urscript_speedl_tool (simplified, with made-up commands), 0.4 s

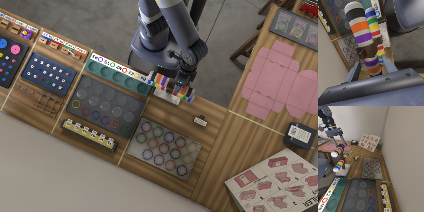R 84 819 156, -14 94 -30, 39 33 86, 62. Base. Camera 1108, -1 100 7, 100 1 0

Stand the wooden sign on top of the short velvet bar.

speedl(in_tool([-0.135, -0.010, -0.008, -0.34, 0.27, 0.61]), a=5)
rq_move(34)
set_base([0.000, 0.000, 0.000])
